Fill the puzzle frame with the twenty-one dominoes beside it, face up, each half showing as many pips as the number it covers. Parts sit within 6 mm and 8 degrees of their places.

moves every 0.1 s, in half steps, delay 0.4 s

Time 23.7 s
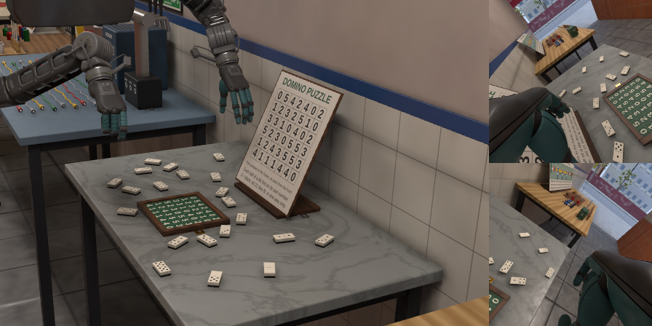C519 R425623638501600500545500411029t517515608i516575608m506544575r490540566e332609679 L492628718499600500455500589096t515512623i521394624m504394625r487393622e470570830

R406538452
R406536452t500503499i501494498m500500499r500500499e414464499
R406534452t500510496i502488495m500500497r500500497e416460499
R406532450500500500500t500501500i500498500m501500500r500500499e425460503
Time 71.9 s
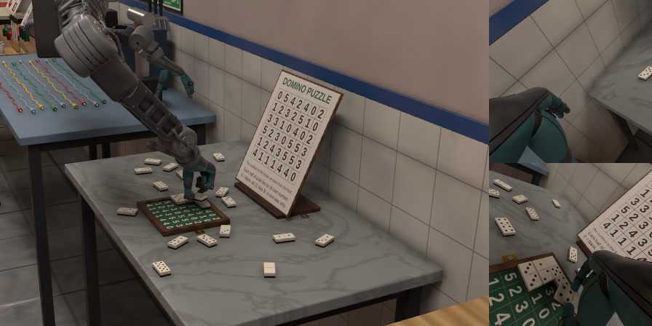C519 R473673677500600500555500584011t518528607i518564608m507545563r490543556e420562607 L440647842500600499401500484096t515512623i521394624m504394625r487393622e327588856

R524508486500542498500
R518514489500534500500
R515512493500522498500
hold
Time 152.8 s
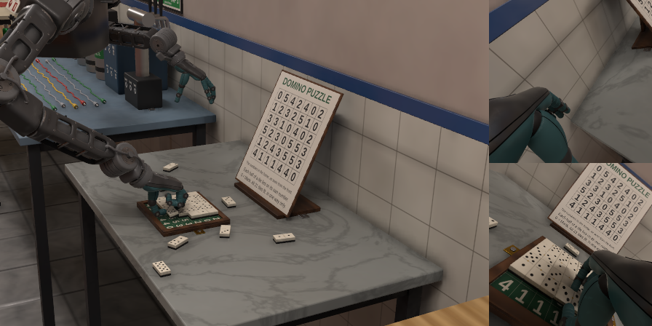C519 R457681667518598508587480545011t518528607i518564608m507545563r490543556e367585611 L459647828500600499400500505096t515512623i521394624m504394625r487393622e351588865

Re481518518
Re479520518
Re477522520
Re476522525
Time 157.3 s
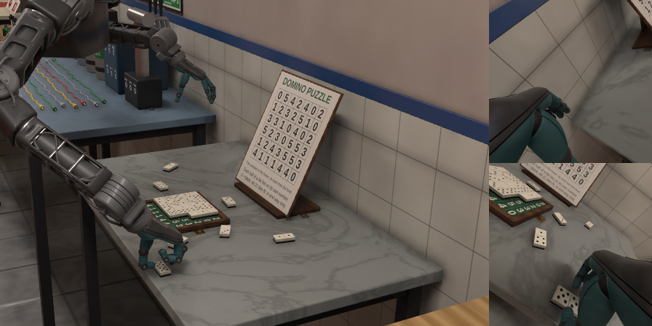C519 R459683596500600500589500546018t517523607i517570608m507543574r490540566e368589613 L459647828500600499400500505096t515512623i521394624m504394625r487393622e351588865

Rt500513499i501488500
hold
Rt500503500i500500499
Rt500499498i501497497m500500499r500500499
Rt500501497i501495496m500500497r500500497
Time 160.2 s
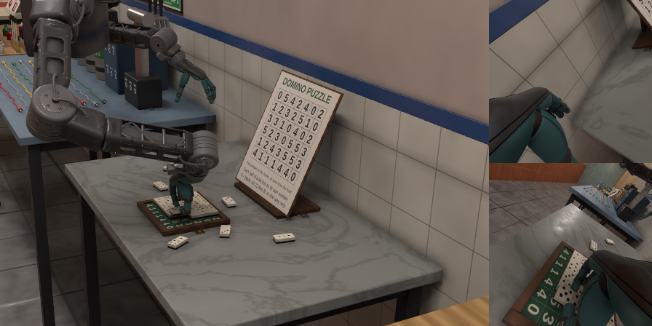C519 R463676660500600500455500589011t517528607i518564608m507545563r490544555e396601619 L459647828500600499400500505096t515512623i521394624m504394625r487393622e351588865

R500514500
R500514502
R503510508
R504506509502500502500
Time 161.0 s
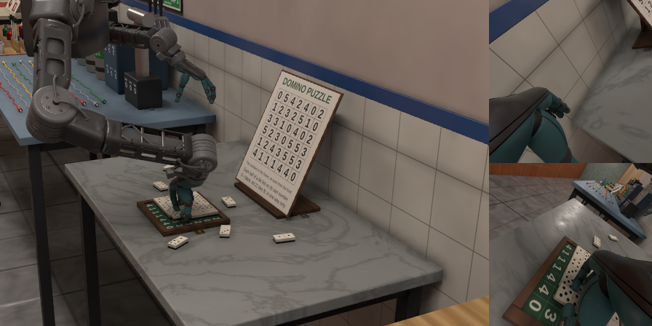C519 R464680661502600498455503589011t517528607i518564608m507545563r490544555e396602620 L459647828500600499400500505096t515512623i521394624m504394625r487393622e351588865

hold
R502502500
hold
hold
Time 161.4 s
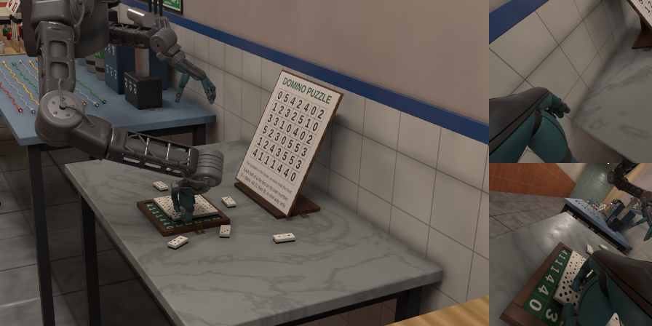C519 R464681661493599515455484588011t518528607i518564608m507545563r490544555e399605623 L459647828500600499400500506096t515512623i521394624m504394625r487393622e351588865

R502500502t500504498i501494497
Rt500501499i500498499
R502498502t500499500i500501500
R502496502t500496500i500503500
R500490500t499494501i499505500
R498482498t499496500i499506500m500499505r500498504
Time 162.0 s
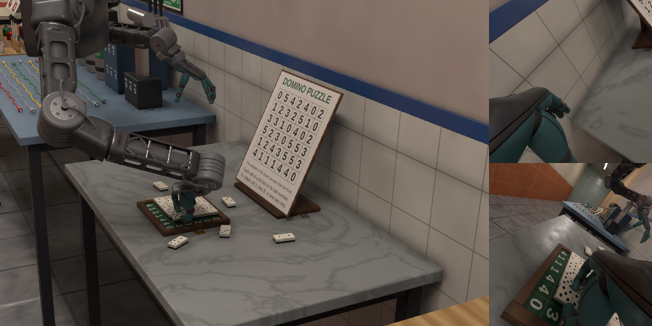C519 R464681661492598517456481588011t518528607i518564608m507545563r490544555e400606624 L459647828500600499400500505096t515512623i521394624m504394625r487393622e351588865

R499476492500498500500m500499506r500499505
R501474486498492500500t500501499i500501499m500500506r500499505
R506476466493482497500m499500506r500499505
R507482446491472496500m499499505r500499505
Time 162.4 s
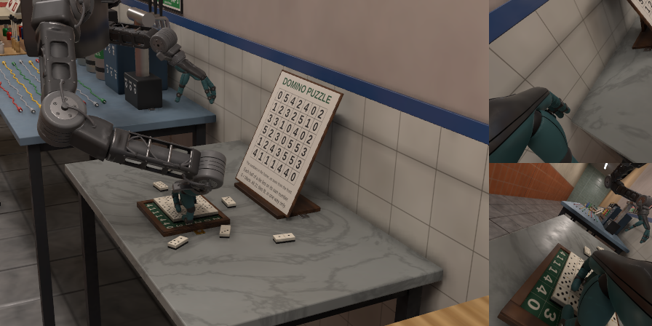C519 R464679661493598517455482588016t518524607i517567608m507545563r490544555e400606623 L459647828500600499400500505096t515512623i521394624m504394625r487393622e351588865

R507490426491462494500m500499504r500499504
R509496415488456492500m500500502r500499502
R508504417488458490500r500499501
R505512428490462492500
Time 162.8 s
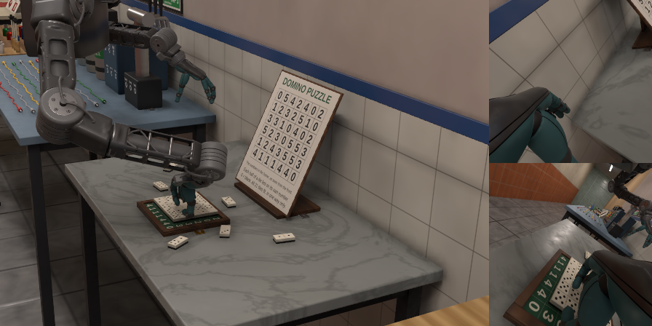C519 R464674657493599514449484585019t517523607i517570607m506544570r490542562e400603621 L459647828500600499400500506096t515512623i521394624m504394625r487393622e351588865

R503520447493472493500
R504524465495482495500
R503524483
R501520496
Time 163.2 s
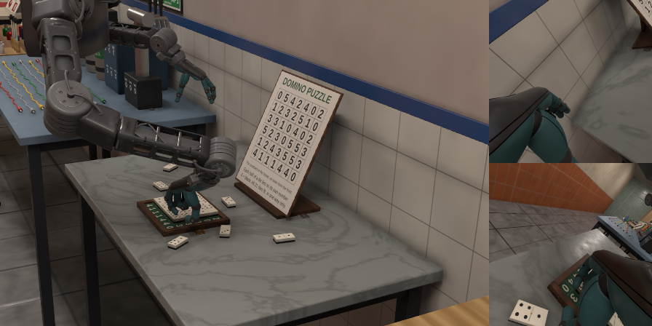C519 R466673640496600504426495567018t517524606i517570607m506543574r490540566e405599619 L459647828500600499400500505096t515512623i521394624m504394625r487393622e351588865

hold
hold
R500500500
hold
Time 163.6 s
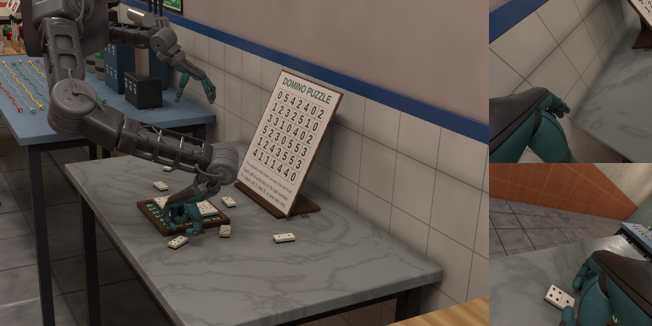C519 R467678631500600500416500555018t517524606i517570607m506544574r490540566e408598619 L459647828500600499400500505096t515512623i521394624m504394625r487393622e351588865

R498502500500498500500
R494504499
R490508500
R490510500
R492510499
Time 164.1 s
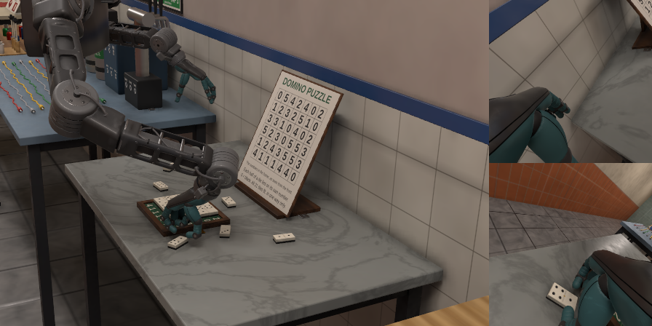C519 R467680631500600500417500555018t517524606i517570607m506544574r490540566e408599620 L459647828500600499400500505096t515512623i521394624m504394625r487393622e351588865

R496516499
R500520498500498500500
R500514500
hold
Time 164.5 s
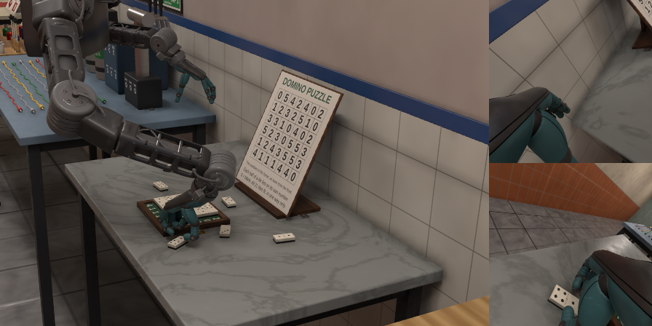C519 R465681631500600500416500554018t517524606i517570607m506544574r490540566e407599620 L459647828500600499400500505096t515512623i521394624m504394625r487393622e351588865

hold
hold
Rt500506500i500495501
Rt500512500i501489501
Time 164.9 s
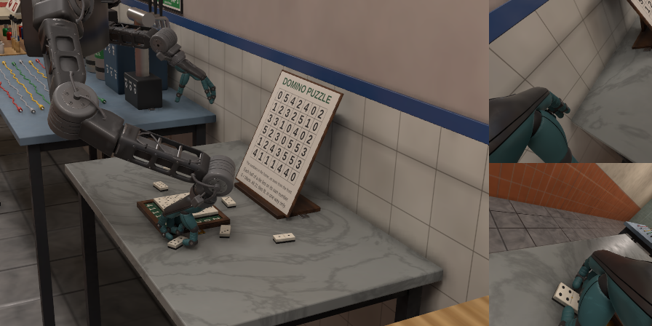C519 R464685631500600500416500554018t517524606i517570607m506544574r490540566e407600621 L459647828500600499400500505096t515512623i521394624m504394625r487393622e351588865

Ri501489500
Rt500499499i500500498
Rt501500497i501497496m500500498r500500498
Rt501503497i501495496m500500497r500500497
Ri501496498m500500497r500500497
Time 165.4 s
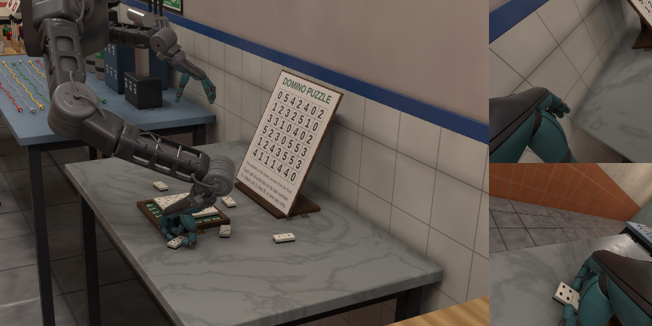C519 R464685631500600500416500554011t517529607i517566609m506544574r490540566e407600621 L459647828500600499400500505096t515512623i521394624m504394625r487393622e351588865

R502494500t500506499i501495499m500500497r500500497
R500486502500502500500t500506498i501494499m500500497r500500497
R499468504500506500500m500500497r500500497
R496454511500512500500t501507498m500500497r500500497
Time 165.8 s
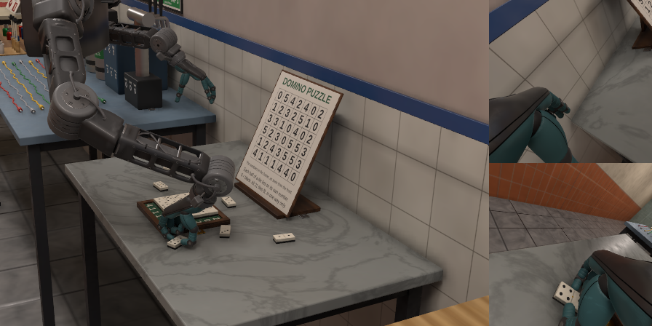C519 R464685631500600500416500554011t518528606i518565607m506544572r490540564e407600621 L459647828500600499400500505096t515512623i521394624m504394625r487393622e351588865

R488454523500528500500
R482464538500546500500i501493497m500500497r500501498
R475480553500562500500
R472492562500574498500m500500497r500501498e434470473
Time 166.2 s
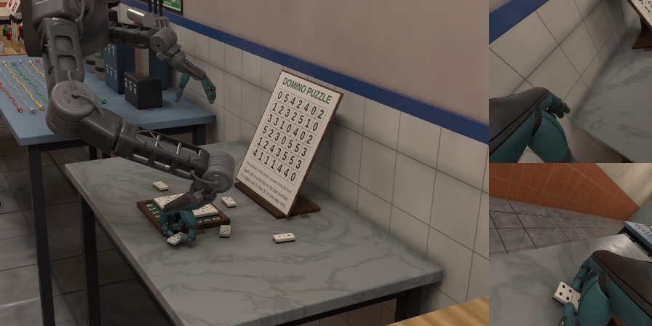C519 R464681631500600500417500555010t517529606i518565608m506544568r490540560e406599619 L459647828500600499400500505096t515512623i521394624m504394625r487393622e351588865

R469498566500580498500
R469500566502582500500m500501498r500501499
R469500566502582500500
R469500566500580498500
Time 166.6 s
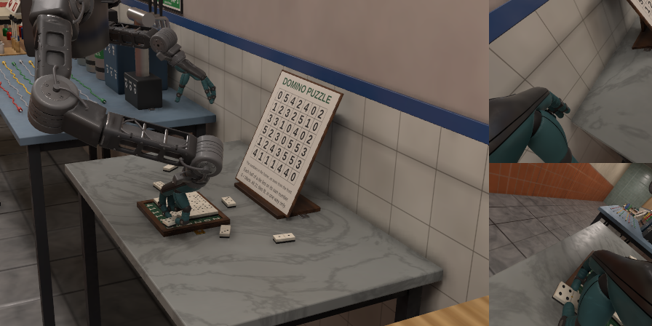C519 R461673639500600499438501579010t518529607i518565608m506544565r490541558e397595614 L459647828500600499400500506096t515512623i521394624m504394625r487393622e351588865

R471502564500578498500
R472502562500576498500
R476500559502568498500e454488502
R478500557502562498500e425530526
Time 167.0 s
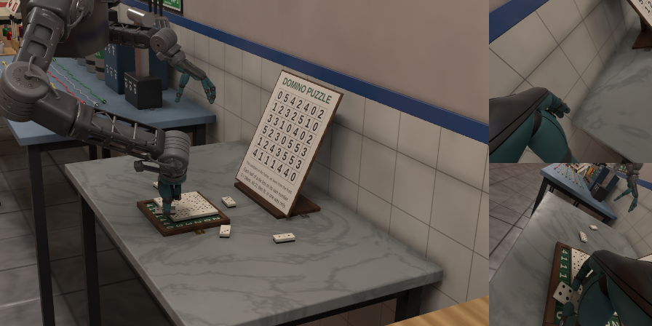C519 R454673653499600499495501600010t518529607i518565608m506545563r490542556e382586609 L459647828500600499400500506096t515512623i521394624m504394625r487393622e351588865

R475502555502560498500e398564555
R477506553500562498500e387578581
R480510546498560498500e398572591
R486512535500546498500e429552578
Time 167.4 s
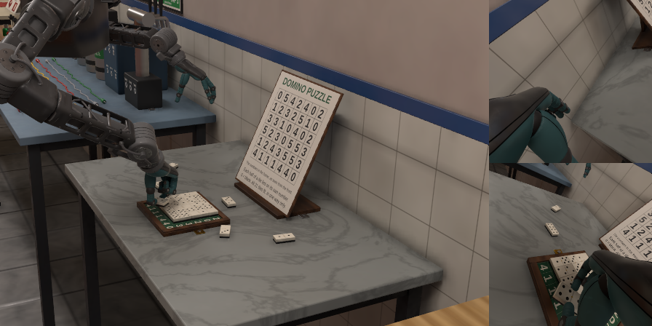C519 R449673666499600499548501588010t518529607i518565608m506545562r490542556e373578607 L459647828500600499400500505096t515512623i521394624m504394625r487393622e351588865

R492514522500530498500e452538561
R497510509
R501504504498504500500
R502500500
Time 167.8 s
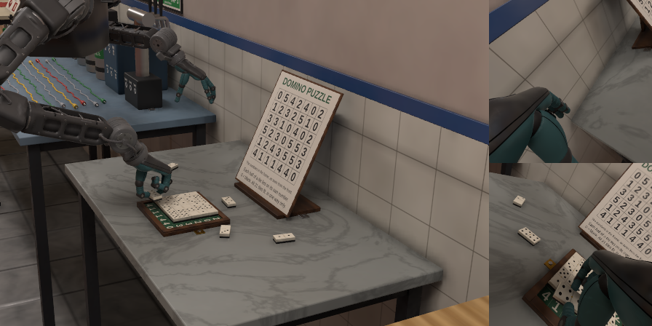C519 R443674678499600500582501557010t518529607i518565608m506545562r490542556e351593622 L459647828500600499400500505096t515512623i521394624m504394625r487393622e351588865

hold
R498502498
R499508492499496504500t499507496i501494497r500501500
R500512488497496509500
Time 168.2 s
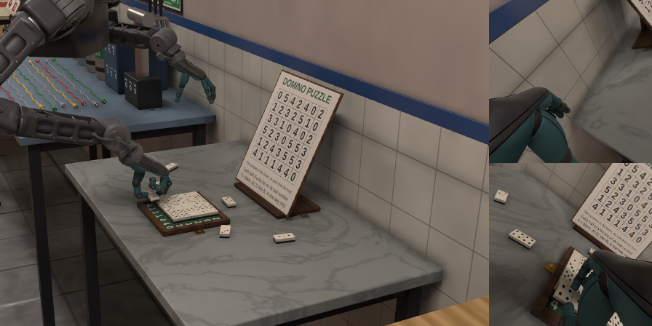C519 R442676681500600500589500545011t518529607i518565608m506545562r490542556e345598631 L459647828500600499400500505096t515512623i521394624m504394625r487393622e351588865

R501512492499496506500
R500512500
R503510504
R505506507501500496500
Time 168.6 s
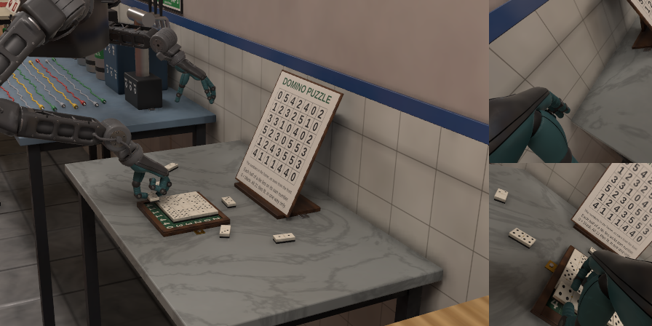C519 R442677680498600499589502546010t518529607i518565608m506545562r490542556e346598630 L459647828500600499400500505096t515512623i521394624m504394625r487393622e351588865

R501506504511500480500
R496506501518500466500
R496504501517502469500
R498502502511502480500
